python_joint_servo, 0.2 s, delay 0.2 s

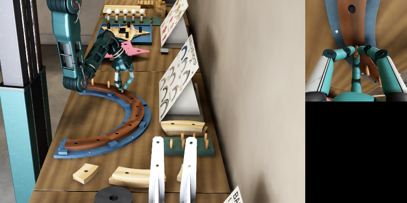R joints -72 1 120 -36 -99 -129, 235 277 909, 0 0 -100, -99 -15 0, 8, tips 0 -12 152, 10 6 152, -11 6 152. Torso joints 743. Base. Camera 635 -1575 1788, -12 88 -45, 99 15 2
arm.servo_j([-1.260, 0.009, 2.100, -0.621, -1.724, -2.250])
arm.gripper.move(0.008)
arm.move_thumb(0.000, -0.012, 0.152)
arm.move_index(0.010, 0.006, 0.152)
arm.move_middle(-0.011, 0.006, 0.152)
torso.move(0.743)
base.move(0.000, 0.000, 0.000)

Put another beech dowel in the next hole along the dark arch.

arm.servo_j([-1.260, 0.004, 2.088, -0.620, -1.710, -2.239])
arm.gripper.move(0.000)
arm.move_thumb(0.000, -0.008, 0.150)
arm.move_index(0.004, 0.002, 0.149)
arm.move_middle(-0.006, 0.002, 0.149)
